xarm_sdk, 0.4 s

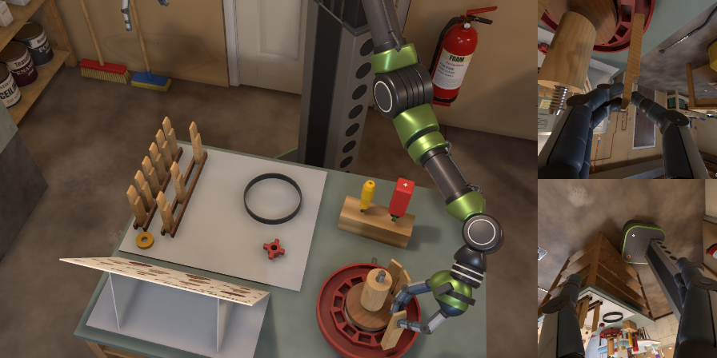R 389 -377 231, -19 25 -95, -96 -27 12, 126, tips 0 -75 146, 12 74 147, -12 74 147. L 351 835 215, 70 -24 -67, 30 95 -3, 6, tips 0 11 145, 12 -12 146, -12 -12 146. Base. Camera 802 1046 1233, -32 -51 -80, -85 52 0
right.set_servo_cartesian([388.6, -377.5, 231.2, 172.8, 16.7, -76.4])
right.set_gripper_position(850)
right.move_thumb(0.0, -74.9, 145.6)
right.move_index(11.5, 73.7, 146.7)
right.move_middle(-11.5, 73.7, 146.7)
left.set_servo_cartesian([350.9, 834.6, 214.6, -177.8, 48.0, 164.3])
left.set_gripper_position(41)
left.move_thumb(0.0, 11.3, 144.9)
left.move_index(11.5, -11.7, 146.4)
left.move_middle(-11.5, -11.9, 146.2)
base.move(0.0, 0.0, 0.0)

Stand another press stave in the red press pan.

right.set_servo_cartesian([388.6, -377.9, 231.0, 172.8, 16.8, -76.4])
right.move_index(11.5, 73.6, 146.8)
left.set_servo_cartesian([351.5, 831.3, 215.2, -177.8, 48.0, 164.2])
left.set_gripper_position(0)
left.move_thumb(0.0, 1.2, 140.8)
left.move_index(11.5, -2.0, 142.6)
left.move_middle(-11.5, -3.1, 143.0)
base.move(0.0, 0.1, 0.0)
